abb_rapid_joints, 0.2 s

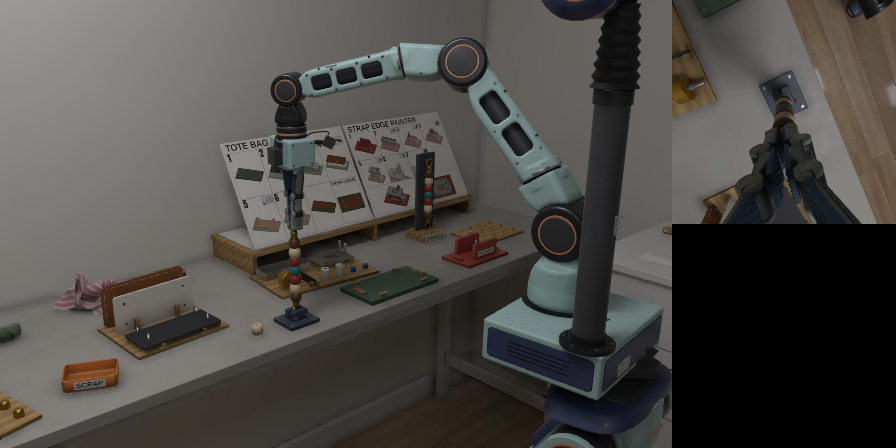R joints -2 34 29 74 -16 77 -43, 554 198 238, -1 0 -100, -96 28 1, 3. Torso joints 330. Base. Camera -505 1171 677, 66 -69 -30, -72 -69 -1
MoveAbsJ [-2.3,34.0,29.5,73.5,-16.2,77.1,-42.6], vmax, fine, tool0;
g_MoveTo 2.9;
Set_torso [329.6];
Set_base [0.0,0.0,0.0];

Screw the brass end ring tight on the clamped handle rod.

MoveAbsJ [-5.6,33.4,23.7,73.0,-12.3,76.4,-17.7], vmax, fine, tool0;
g_MoveTo 0.0;
Set_base [0.1,0.0,0.0];
